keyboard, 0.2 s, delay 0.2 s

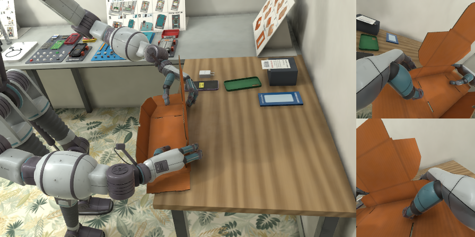R -75 760 772, 30 50 81, 94 -27 -18, 84, tips 36 7 153, 29 111 155, 6 111 154. L -83 734 1034, -13 57 -81, -99 0 16, 68, tips 21 -14 153, 30 -102 154, 6 -102 155. Base. Camera 1531, -7 62 78, 99 11 0

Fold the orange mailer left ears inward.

R> z13 thumb 3 0 1 L> d8 f1 s6 i3 q5 l4 x1
